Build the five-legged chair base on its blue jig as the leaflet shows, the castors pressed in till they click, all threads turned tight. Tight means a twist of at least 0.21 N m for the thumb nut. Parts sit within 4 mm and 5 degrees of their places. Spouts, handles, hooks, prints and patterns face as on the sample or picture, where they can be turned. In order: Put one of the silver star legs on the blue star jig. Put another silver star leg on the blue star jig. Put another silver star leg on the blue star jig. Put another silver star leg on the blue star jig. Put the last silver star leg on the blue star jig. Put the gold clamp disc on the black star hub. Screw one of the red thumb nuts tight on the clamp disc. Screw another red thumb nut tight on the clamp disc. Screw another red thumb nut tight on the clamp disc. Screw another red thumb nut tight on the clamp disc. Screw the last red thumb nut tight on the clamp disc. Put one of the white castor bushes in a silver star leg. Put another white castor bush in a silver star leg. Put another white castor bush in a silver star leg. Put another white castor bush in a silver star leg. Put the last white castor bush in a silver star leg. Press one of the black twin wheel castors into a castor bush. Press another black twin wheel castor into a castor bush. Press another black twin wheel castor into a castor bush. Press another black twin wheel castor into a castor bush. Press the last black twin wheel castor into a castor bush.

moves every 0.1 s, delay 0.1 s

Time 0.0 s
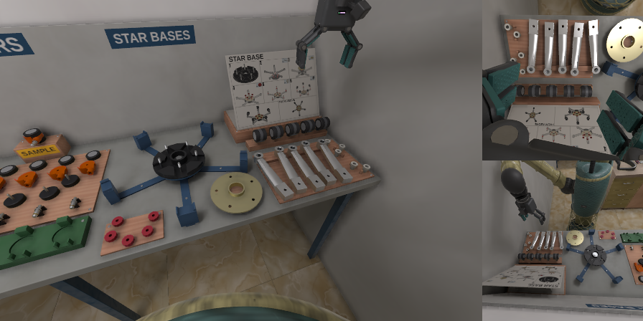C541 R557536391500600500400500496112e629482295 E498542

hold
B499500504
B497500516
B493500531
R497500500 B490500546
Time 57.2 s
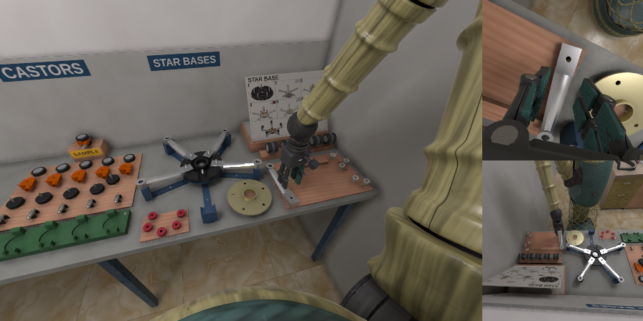C541 R547630373500600499408500462044e576466325 E476542

hold
hold
hold
hold
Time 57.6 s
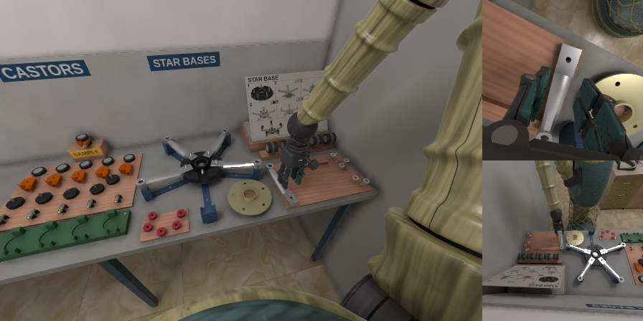C541 R547630373500600499408500461044e576466325 E476542

R499500501
hold
hold
hold
hold
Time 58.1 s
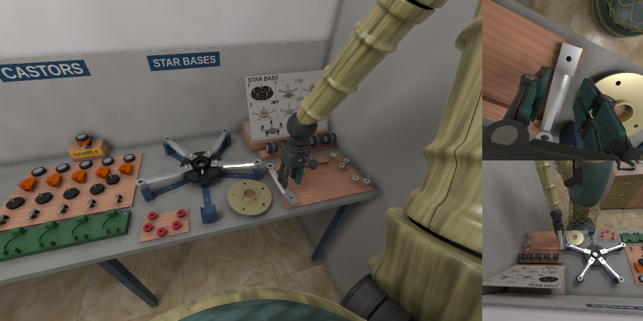C541 R547630374500600499408500461044e576466325 E476542

R500508499
R500517499
R500525500
R500528500
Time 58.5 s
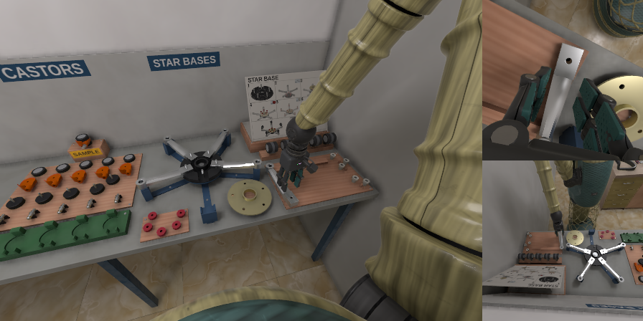C541 R547635373500600499408500461044e574468328 E476542

R500525500
R499518500
R499509499
hold
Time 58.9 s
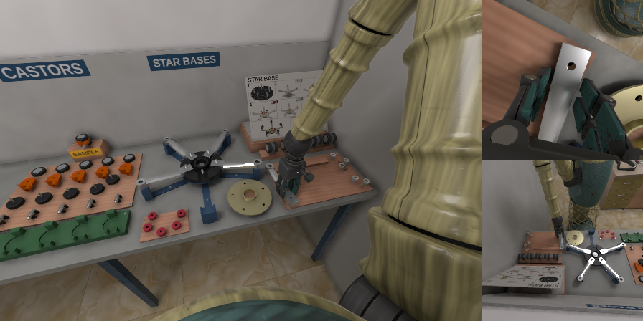C541 R547645373500600499408500461044e567474338 E476542

hold
R500499500500500500475
hold
hold
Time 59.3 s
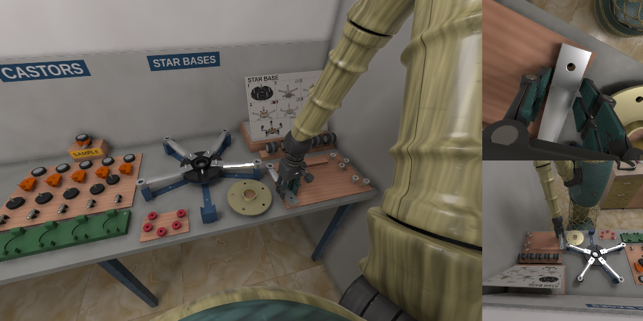C541 R547645373500600499408500461038e567474338 E476542

hold
R500498499
R500489499
R500478500
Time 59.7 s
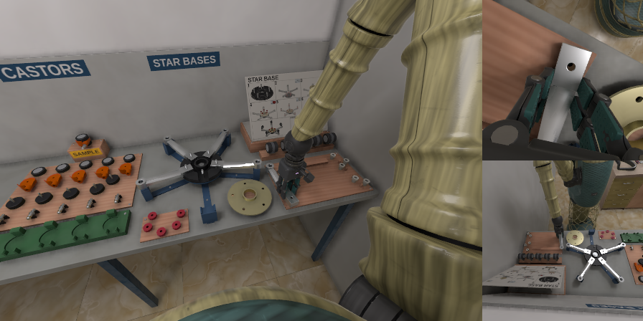C541 R547643373500600499408500461035e568473336 E476542

R499465500501500500500
R499458499
R500463499500496500500e525484469
R500471500500490500500e527491476
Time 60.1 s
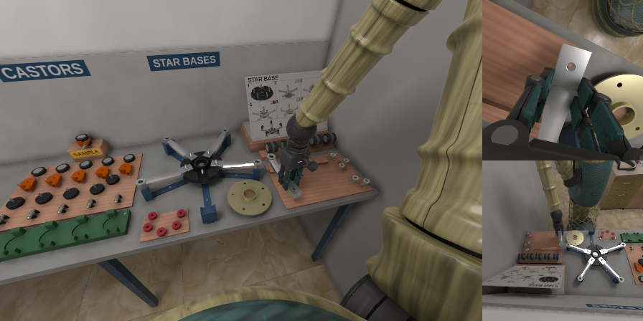C541 R547628373500600499409500459035e577465324 E476542

R499476502500486500500e526496480
R498478501500483500500
R495478500501481500500
R492480500501481501500
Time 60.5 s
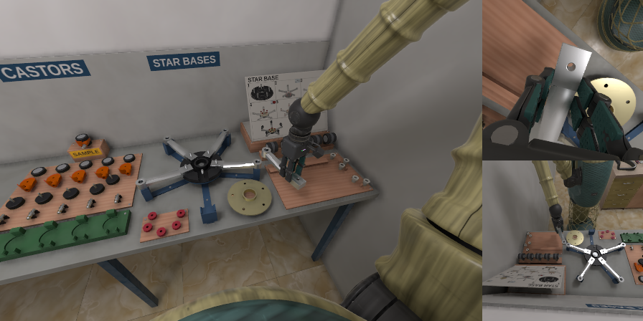C541 R546618374501600500422500437035e588464315 E476542

R488483501500481500500
R485485501500481500500
R482487501500481500500
R481489501500481501500
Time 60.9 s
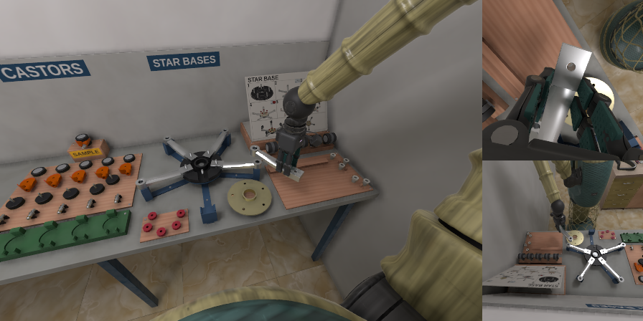C541 R540611374501600500444500417035e593465313 E476542

R480492501500481501500e512508507
R480493502500481501500e509508509
R479494502500482501500e506508510
R478495501500482501500e504509511
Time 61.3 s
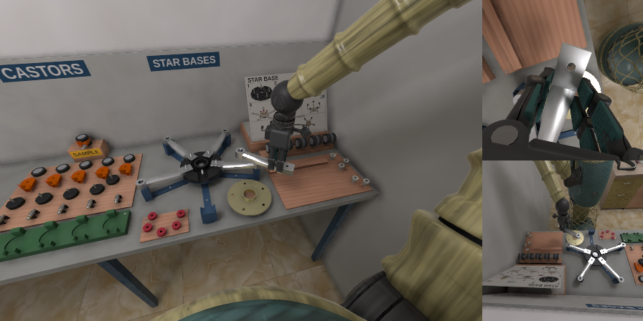C541 R532609375501600499467500405035e596467316 E476542

R478496501501481501500e502508511
R479497501500481501500e502509512
R479498501500481501500e501510514
R479498501500481501500e500509514
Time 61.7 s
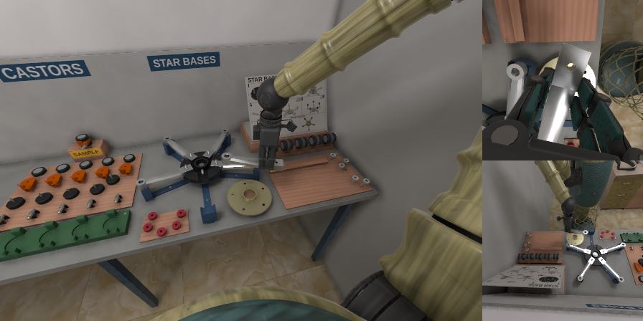C541 R522607375501600500500500400035e596472323 E476542

R478498501500481501500e498509515
R478499501500482500500e498510514
R479500501500481500500e497510515
R479499502500481501500
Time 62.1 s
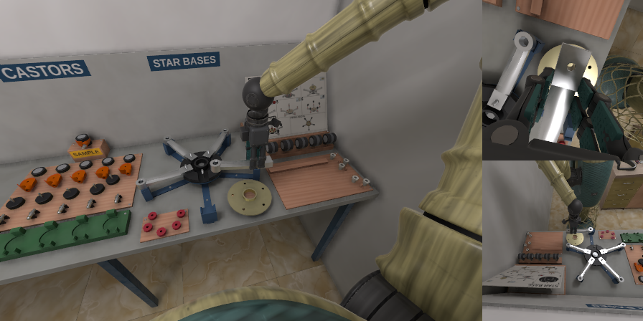C541 R513607376501600500525499403035e594474328 E476542

R479499501500481501500
R479499501500481501500
R478499502500482501500
R478499501500482501500
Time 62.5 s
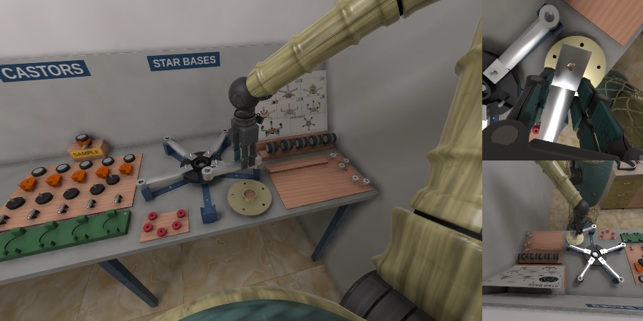C541 R503607377501600500556499417035e590479336 E476542

R479499501500481501500
R479499501500481501500
R478500501499481501500e494512516
R478500501499481500500e493513516
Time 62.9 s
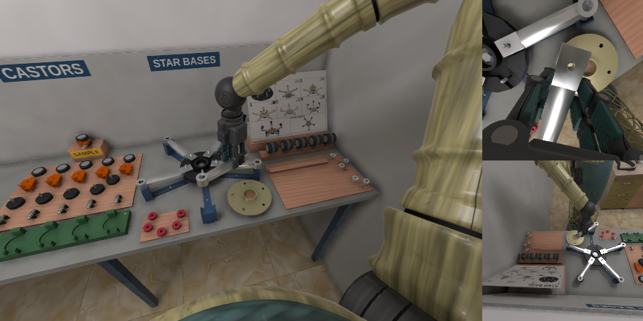C541 R494607378501600500575500434035e587481340 E476542

R479501501500481500500
R479500501500481501500
R479500501500481501500
R479501501500482501500
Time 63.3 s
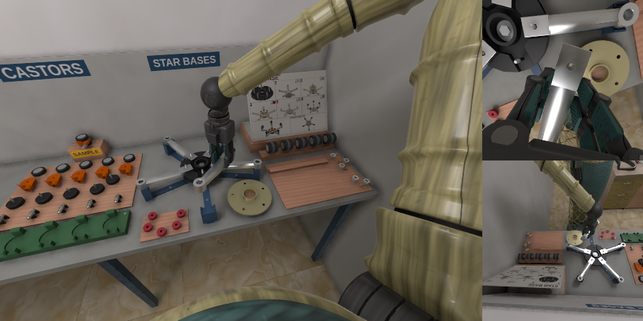C541 R485608378501600500591499459035e583486347 E476542

R479502501499482501500
R478502501499481500500
R479503501500481500500
R479504501500481501500
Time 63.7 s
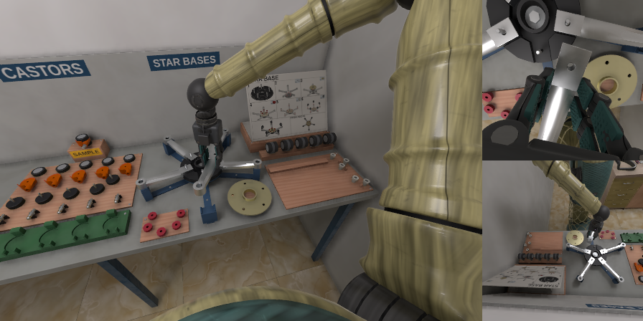C541 R476609379501600500599499487035e576490352 E476542

R480506501500481501500
R482508501500482500500e488515515
R486511500499485500500e491515514
R491512500499488501500
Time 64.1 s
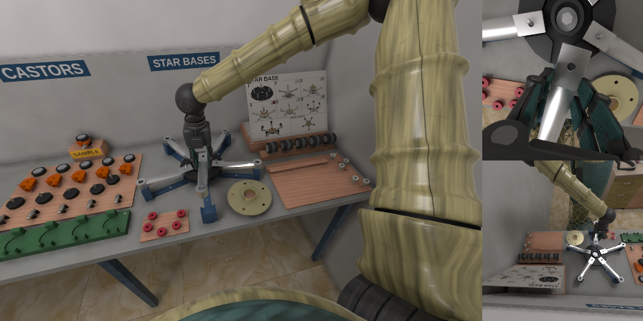C541 R467613379501600500599499516035e570495358 E476542

R496507500500494501500
R499501500500498500500
hold
hold
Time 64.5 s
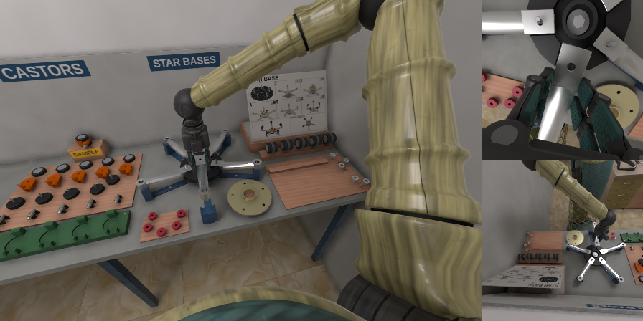C541 R466616380500600500597500524035e568498361 E476542

R500505499
R500510499
R500513499
R500513499
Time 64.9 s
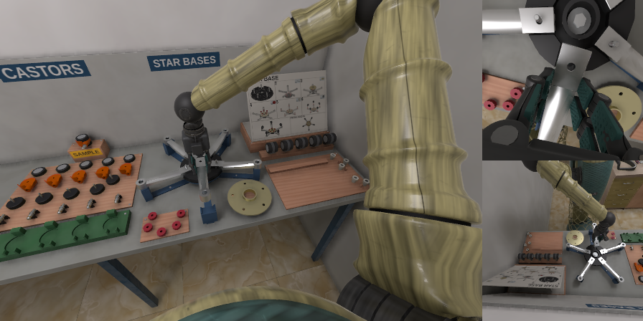C541 R466620380500600500597500524035e567499362 E476542

R500511499
R500508499
R500506499
R500506499
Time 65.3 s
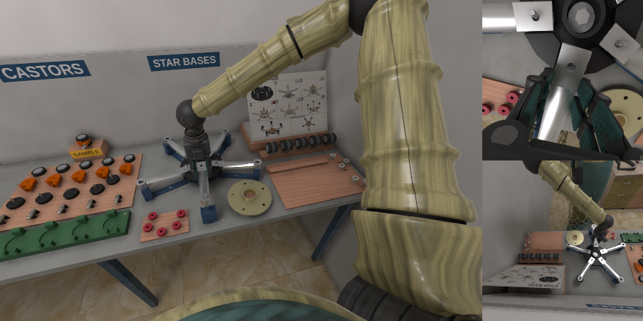C541 R466624379500600500597500524035e565501363 E476542

R500504500
hold
hold
hold
hold
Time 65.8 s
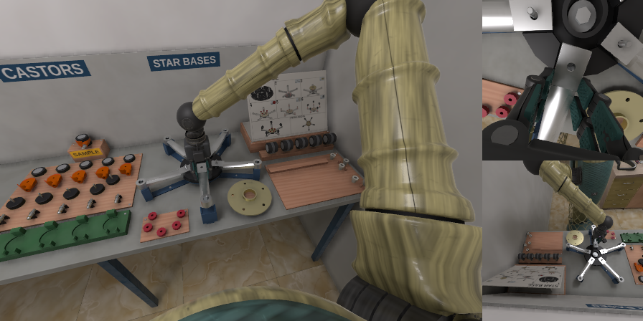C541 R466626379500600500597500524035e564501363 E476542

R500503499
R500508499
R500514499
R500516499e496510506
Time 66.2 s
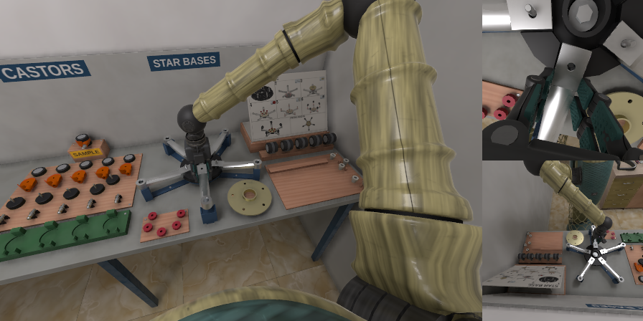C541 R466628379500600500597500524035e564502364 E476542

R500514499
R500511500
R500506500
hold
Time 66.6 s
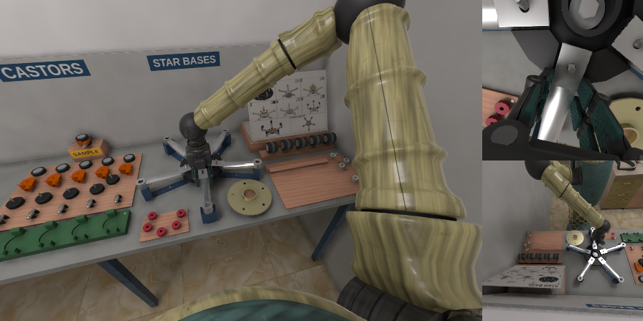C541 R466634379500600500597500524035e562505366 E476542

hold
R500502499500500500510
R500502499500500500509
hold
hold
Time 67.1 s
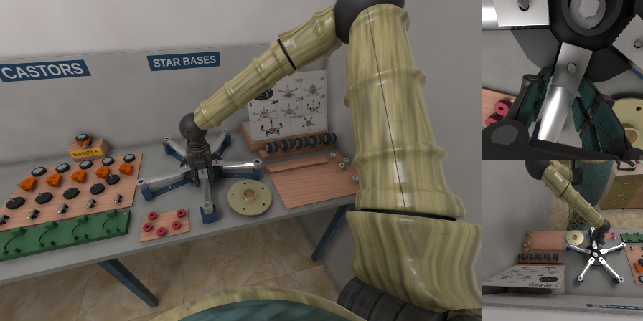C541 R466634379500600500597500524045e562505366 E476542

R499495500
R499485500
R508477498500500500523
R523473494
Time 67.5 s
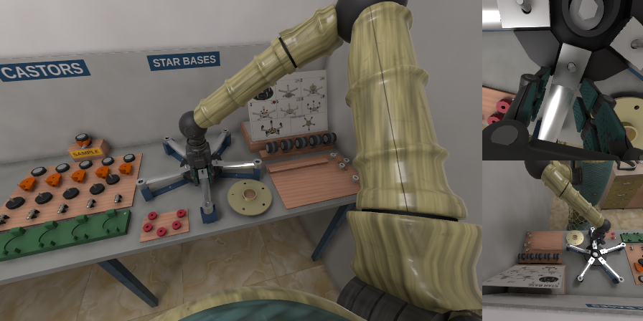C541 R466630379500600500597500524044e565502364 E476542

R537478491e544491486
R547488490e550496486
R551498489e551500486
R552502488e551503484
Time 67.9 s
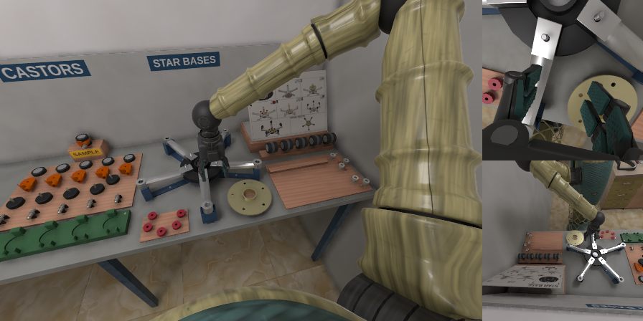C541 R481623376500600500597500524067e580499359 E476542

R551504488e549505483
R548506489e546508484
R539509491
R526511494
